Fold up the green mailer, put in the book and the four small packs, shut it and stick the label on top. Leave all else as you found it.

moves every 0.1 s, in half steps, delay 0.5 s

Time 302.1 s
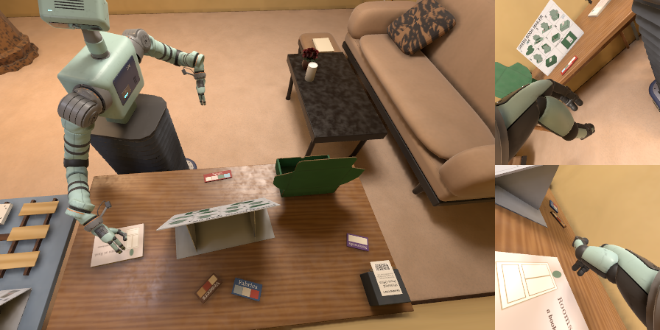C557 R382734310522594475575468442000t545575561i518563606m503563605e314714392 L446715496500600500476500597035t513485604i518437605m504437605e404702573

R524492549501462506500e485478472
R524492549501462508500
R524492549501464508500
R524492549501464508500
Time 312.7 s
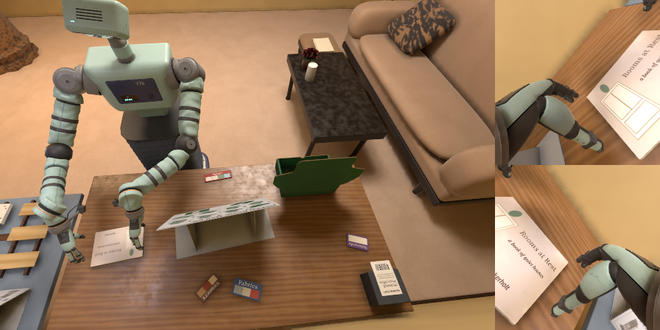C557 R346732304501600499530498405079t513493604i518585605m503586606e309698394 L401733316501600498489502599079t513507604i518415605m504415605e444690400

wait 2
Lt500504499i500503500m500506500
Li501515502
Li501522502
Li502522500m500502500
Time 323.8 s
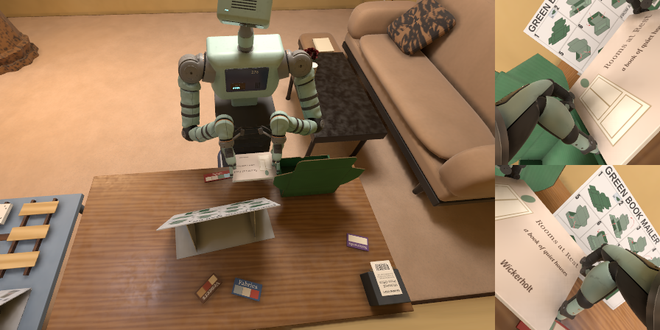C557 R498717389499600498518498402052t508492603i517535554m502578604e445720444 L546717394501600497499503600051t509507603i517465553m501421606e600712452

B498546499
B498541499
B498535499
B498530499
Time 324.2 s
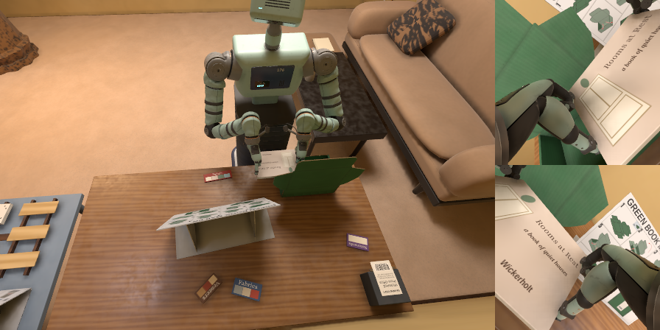C557 R524717393499600498518498402052t508492603i517535554m502578604e470720448 L572717398501600497500503600051t509507603i517465553m501421606e626712455

B499524499
B499518499
B499512499
B500506500
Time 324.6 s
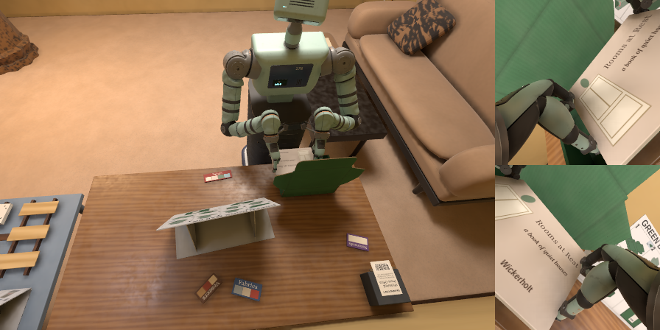C557 R542717396499600498518499402052t508492603i517535554m502578604e489720451 L590717400501600497500503600051t509507603i517465553m501421606e645712458

hold
hold
hold
hold
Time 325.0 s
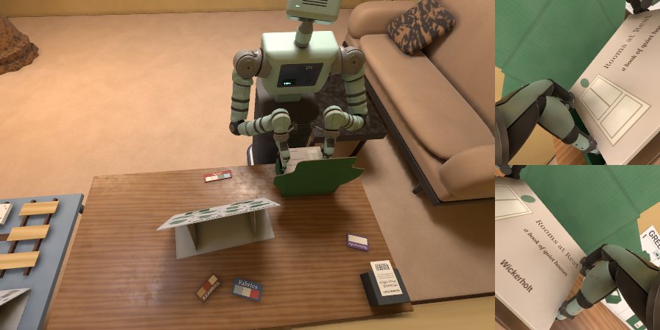C557 R550717397499600498517499402052t508492603i517535554m502578604e497720453 L598717402501600497500503600051t509507603i517465553m501421606e653712459

hold
R535506478500496498500 L504504475
R548514449500494498500 L518512448500498502500
R545528454 L514528451
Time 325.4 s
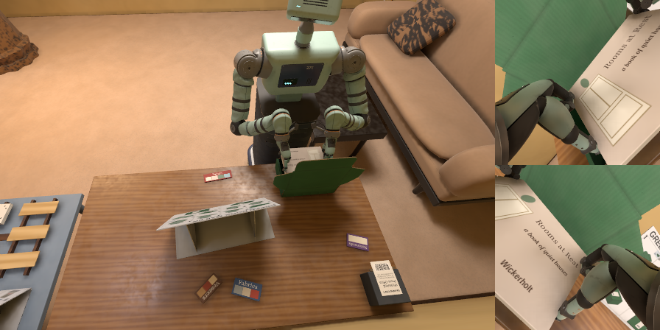C557 R550717397499600498517498402052t508492603i517535554m502578604e498720453 L598717401501600497500503600051t509507603i517465553m501421606e654712459

R534542472 L503542469
R523550492 L492550489500500502500
R517554505 L486554502
R516556510 L483554505
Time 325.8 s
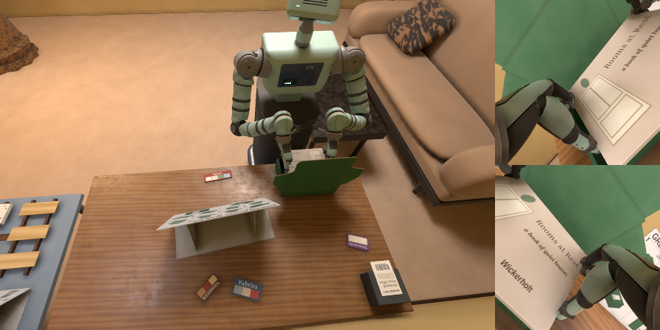C557 R554718391499600499518499402052t507492603i517535554m502579604e498718448 L602718396501600497499503600051t510507603i517465553m502421606e657710458

R515556508e484498501 L482556503
R515550506 L484550501
R515542506 L484542501
R515534508 L484536503e494502499
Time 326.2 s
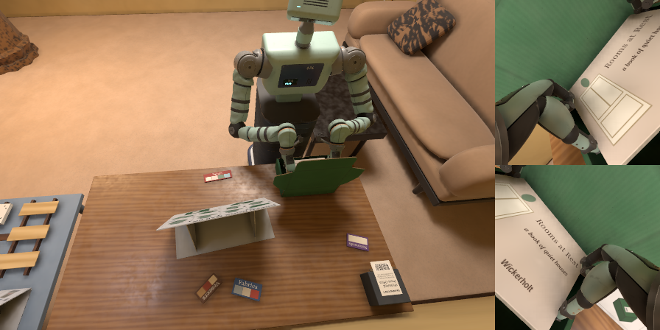C557 R556729386499600499519499402052t507492603i517535554m502579604e495717447 L604729391502600497499503600051t510507603i517465553m502421606e660710460

R515530508 L485530505e493500497
R517518507 L484516503e491502495
L484504503e490502491
hold
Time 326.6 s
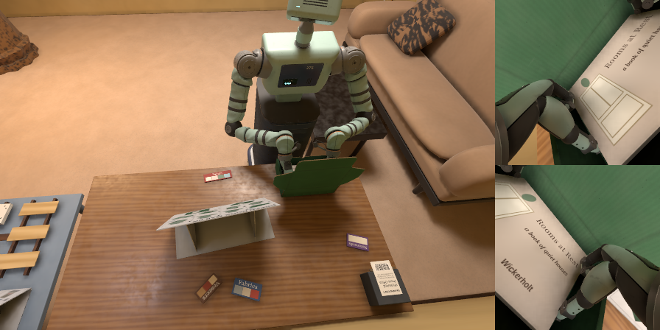C557 R556742386499600499519499402052t508492603i517535554m502579604e490717448 L604742391502600497499503600051t511507603i517465553m503421606e660711463

L482498501
R515498506t509497500m501500501 L484498501t501503500m501500500
R509498507t503499500m501500500 L490496502t500501500m501500500
R501498504t501500500m500501500 L497496505m500499500
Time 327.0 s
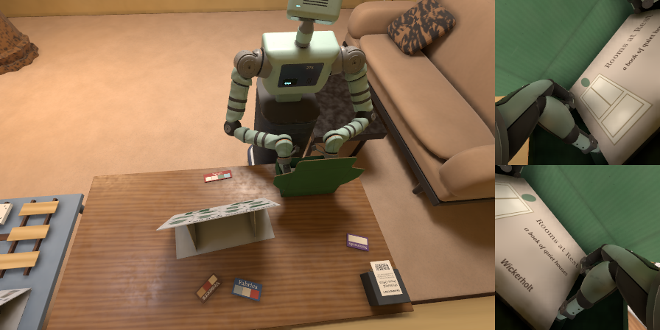C557 R556745386499600498519499402052t508492603i517535554m502579604e490717449 L605745392502600497499503600051t511507603i517465553m503421606e661711464

R492498501t500500501m501502499 L505498505t503499500i500499501m502498500
R488496502t500499500i500501501m501503500 L511496502t503501500m502497500
R490480502t500497500m501504500 L508480501t502503500i500499501m501496500
R496460501t502497500i501500523m501505501 L502458502t501504499i500501517m500494500
R500432500t504500500i501513542m501502500 L498432502t501500501i501488541m500496500
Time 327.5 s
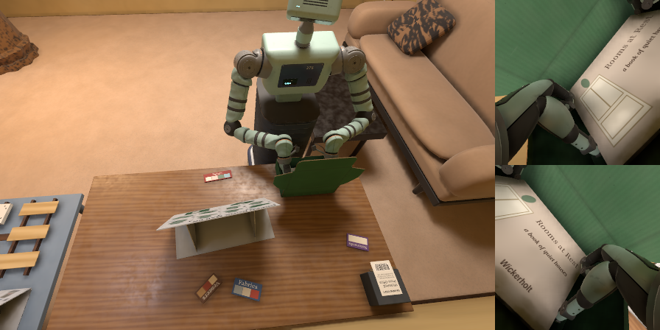C557 R556745387500600498520498402053t507491603i517535554m501578605e489717449 L604745392501600498499502600053t508509603i517465553m501421606e661711464

R500410500t504502501i501529546e526492473 L500410502t501497501i501474546m500499499e495486468
R500402502t503504502i500540531 L500402502t501495502i501462534m500502500e491482459
R500408502t502505501i500531511 L500408500t501494501i500466513e487482458
R500442502t501505501i500521501 L498442500
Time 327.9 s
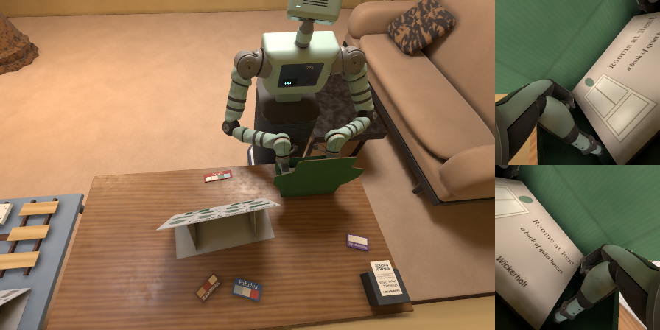C557 R555740387500600498520498402057t508489602i517534559m502583605e488716449 L606740392500600497499503600057t511511603i517465558m503417606e662710464

Ri500512499 L498482502i500487500
Li500492500
Ri500504500
hold
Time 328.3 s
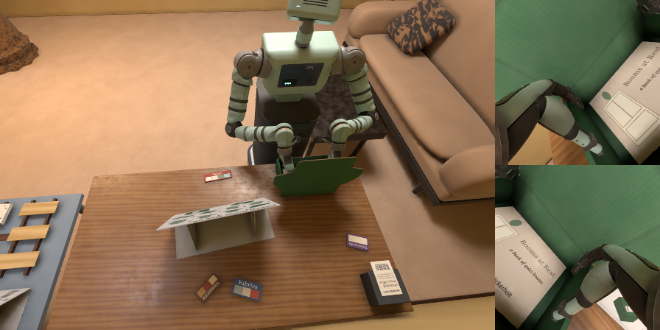C557 R555721387501600498520498402071t512491604i518566606m503583605e495715444 L606722392500600497499503600069t512508604i518436605m503416605e661707457

hold
R500502500
hold
hold
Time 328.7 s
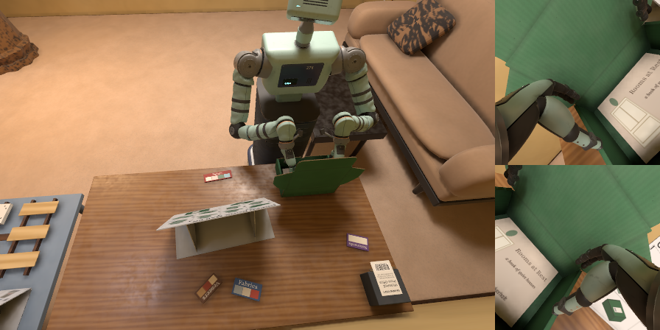C557 R555717387500600498520498402075t513495604i518583605m503583605e497715443 L606717392500600498499502600074t513504604i518417606m503417606e660707456

hold
L504500513500514500500
L510500525500530500500
L511500529500536500500
L511498531500536500500
L511498529500534500500
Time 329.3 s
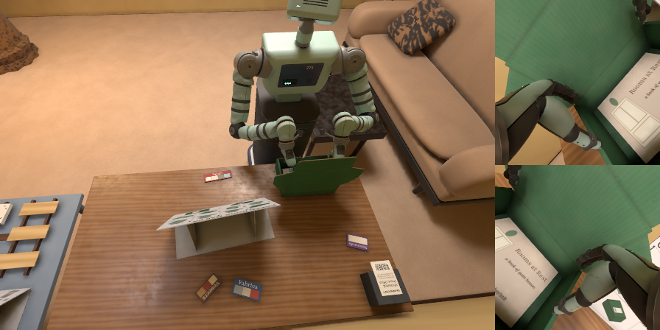C557 R555717387500600498520498402075t513495604i518583605m503583605e497715443 L606717392500600498499502600074t513505604i518417606m503417606e660707456

L511500529502534500500
L511500529502536500500
L511500529502536500500
L511500529502534500500
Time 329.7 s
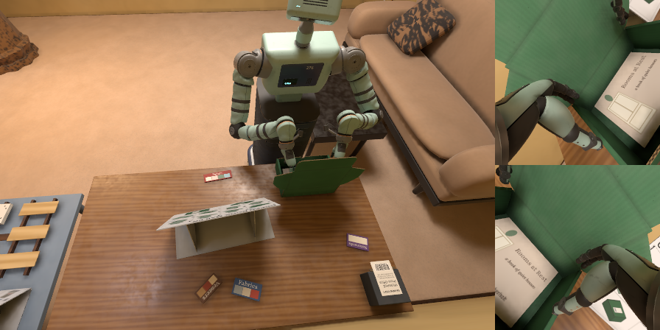C557 R555717387500600498520498402075t513495604i518583605m503583605e497715443 L608716397500600497521503598074t513505604i518417606m503417606e669703461

L511500529500534500500
L511500529500534500500
L509500529502534500500
L509500529502534500500e520480513
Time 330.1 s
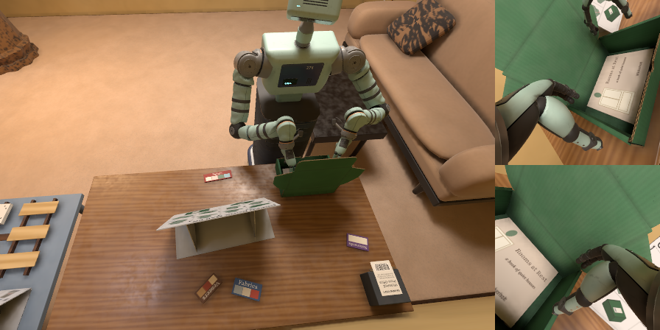C557 R555717387500600498520498402075t513495604i518583605m503583605e497715443 L610716403500600498546502589074t513505604i518417606m503417606e677699467

L511498527502536500500e518482511
L511500529502536500500
L509500527502532500500
L505500517500518500500
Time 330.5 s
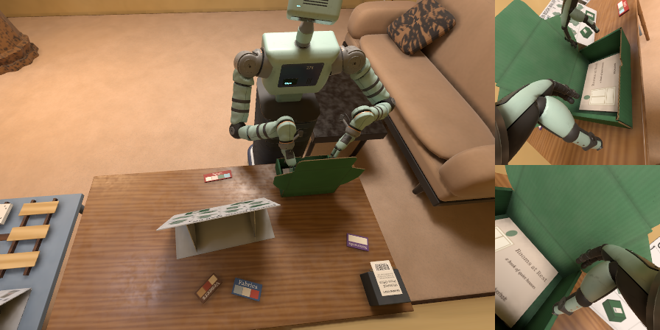C557 R555717387500600498520498402075t513495604i518583605m503583605e497715443 L613715409500600498568502573074t513505604i518417606m503417606e683695472

L501502506500506500500
hold
hold
hold
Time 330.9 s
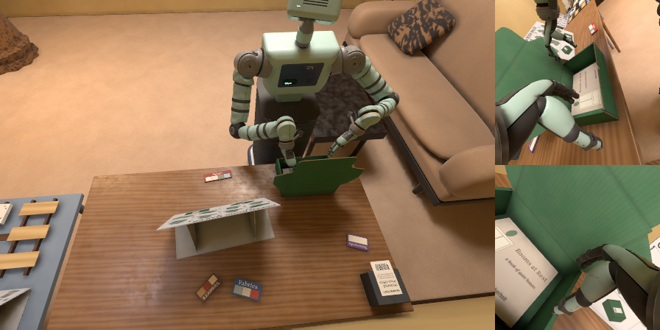C557 R555717387500600498520498402075t513495604i518583605m503583605e497715443 L615715415500600499585501552074t513505604i518417606m503417606e687692475

hold
hold
hold
hold
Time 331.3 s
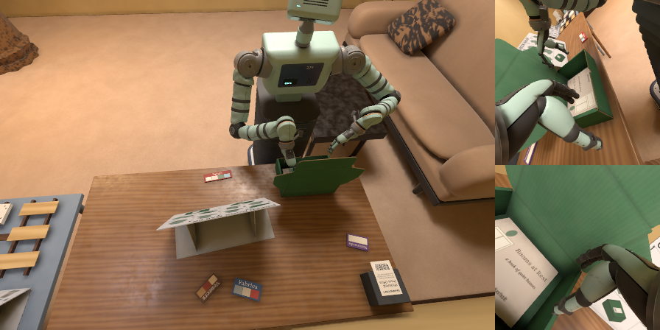C557 R555717387500600498520498402075t513495604i518583605m503583605e497715443 L616715417499600499588501547074t513505604i518417606m503417606e687692476

E492501
E468504
E435509
E406513
E393514
E401513
E428509
hold
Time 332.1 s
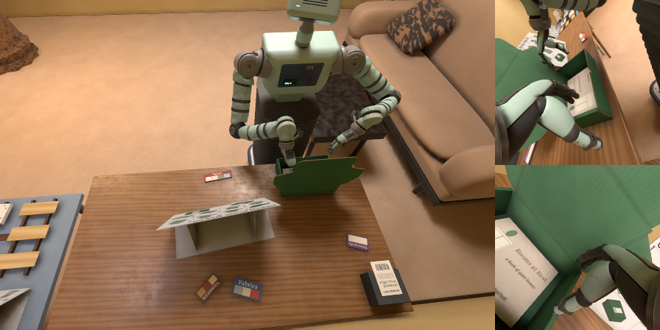C557 R555717387500600498520498402075t513495604i518583605m503583605e497715443 L616715417499600499588501547074t513505604i518417606m503417606e687692476

hold
hold
hold
hold
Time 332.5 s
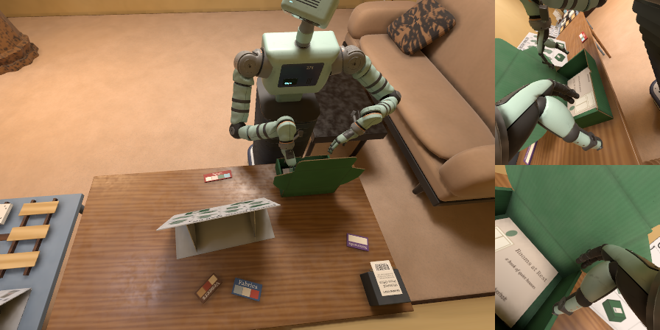C557 R555717387500600498520498402075t513495604i518583605m503583605e497715443 L616715417500600499588501547074t513505604i518417606m503417606e687692476

hold
hold
R459508506500498500500t500504501i500498501m500498501
R418514510t500511501i500493501m500496500
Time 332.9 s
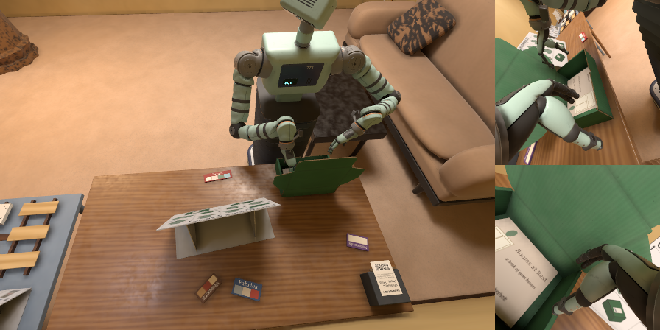C557 R555717387500600498520498402075t513495604i518583605m503583605e497715443 L616715417499600499588501547074t513505604i518417606m503417606e687692476

R405516511500498500500t500505501i500497501m500498501
R405518511t500511501i500493501m500496500
R405518511t500495499i500503499m500501500
R408516511503498500500i500503499
R408518511
R408518511 L499502501
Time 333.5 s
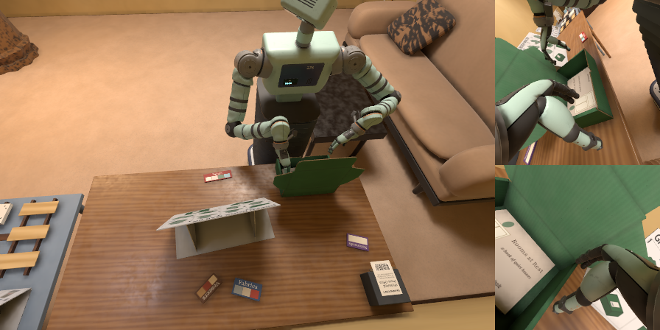C557 R541719388500600498521498402064t513502605i518578606m503580605e484715449 L616715417499600499588501547074t513505604i518417606m503417606e687692476

R406516513500498500500
R408516511
R408518511
R409518513501498501500
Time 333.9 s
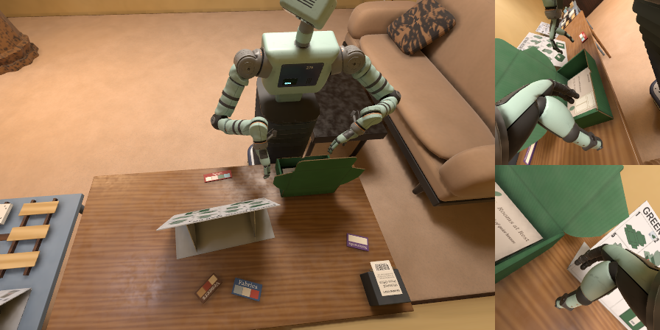C557 R523722390500600499523499403068t513500605i518580606m503581605e467712460 L616715417499600499588501547074t513505604i518417606m503417606e687692476

R408516511e467472549
R408516511e475476546
R409516513e477476542
R415516513501498501500e480476534
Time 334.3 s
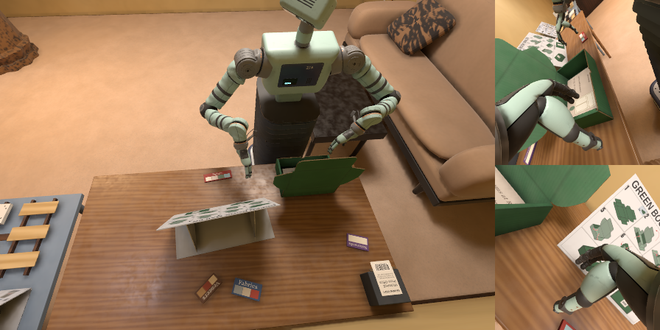C557 R500725393501600499524499403071t513498604i518581606m503581605e455706474 L616715417500600499588501547074t513505604i518417606m503417606e687692476

R449510508e487484515
R483504503e494494503
Re496498499
hold
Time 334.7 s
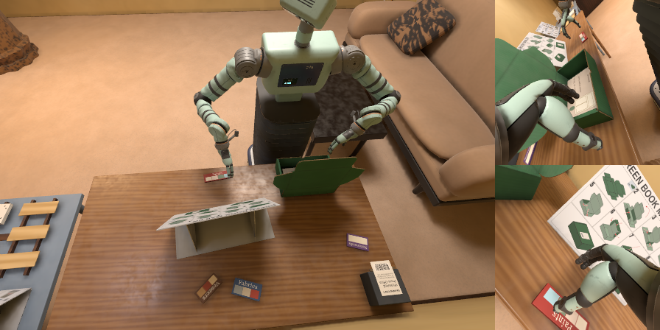C557 R479729395501600500525500403071t513498604i518581606m503581605e449700485 L616715417500600499588501547074t513505604i518417606m503417606e687692476

hold
hold
R500526500499506501500
R501552499500512500500
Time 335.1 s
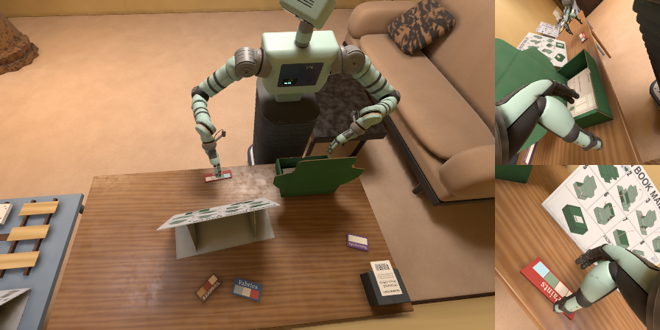C557 R472730396500600501526501403071t513498604i518581606m503581605e447699488 L616715417500600499588501547074t513505604i518417606m503417606e687692476

R501556499500510500500
R500550500
R500546503500502500500
R500540503
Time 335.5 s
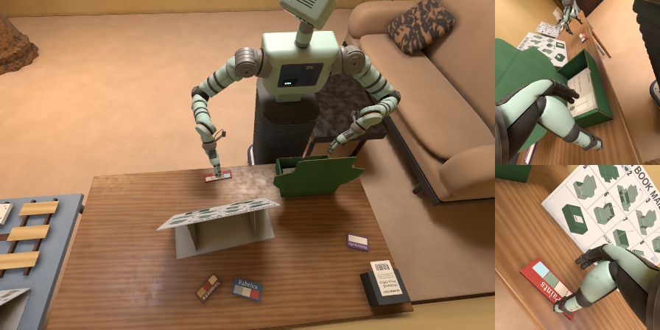C557 R472730396500600501525501403071t513498604i518581606m503581605e449700488 L616715417500600499588501547074t513505604i518417606m503417606e687692476

R501526501
hold
hold
R499504501500500500500
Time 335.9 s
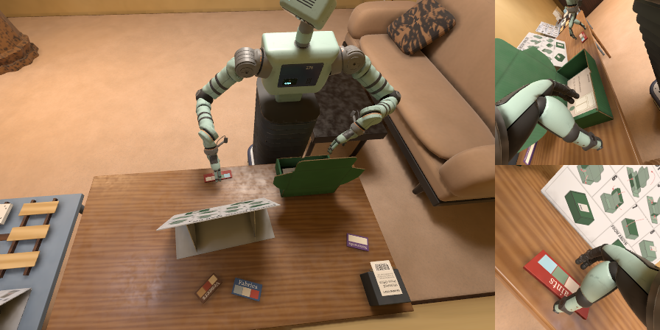C557 R472742395500600501520501402071t513498604i518581606m503581605e453705489 L616715416500600499588501547074t513505604i518417606m503417606e687692475

Rm501501501
Rt500503500i500498500m500497501
Rt500509500i500493500m500491501
Rt500512500i500489500m500488500
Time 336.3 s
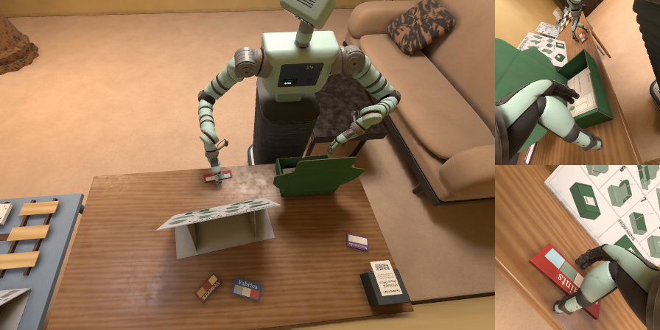C557 R472746395500600500519500402071t513498604i518581606m503581605e454706490 L616715417500600499588501547074t513505604i518417606m503417606e687692476

Rt500512500i500490500m500488500
R500506503t500512500i500490500m500488500
Rt500511500i500489500m500488500
Rt500510500i500489500m500489500
Rt500505499i500497499m500498499
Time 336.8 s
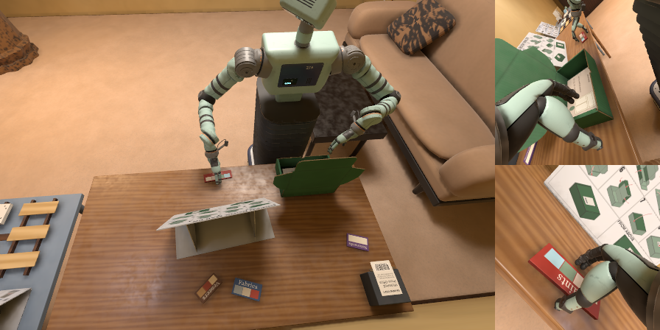C557 R472746395500600500519500402058t513505604i518575606m503576605e454706490 L616715417500600499588501547074t513505604i518417606m503417606e687692475

Rt502522495i499489498m500493498
Rt504537487i499479494m500488496
Rt504541484i499475493m501486496
Rt504541483i499472491m501482495
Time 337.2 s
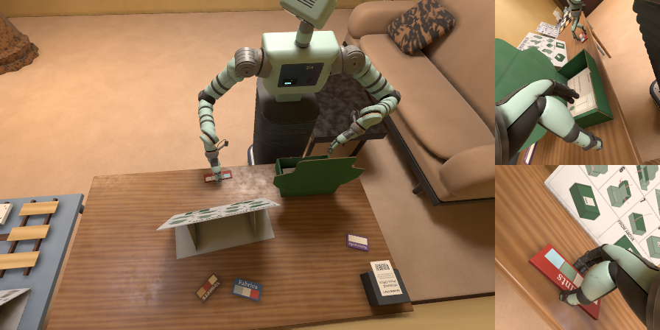C557 R472746395500600500519500402041t513512605i518566606m503566606e454706490 L616715417500600499588501547074t513505604i518417606m503417606e687692476

hold
hold
hold
R499474504
R497440503e478478491
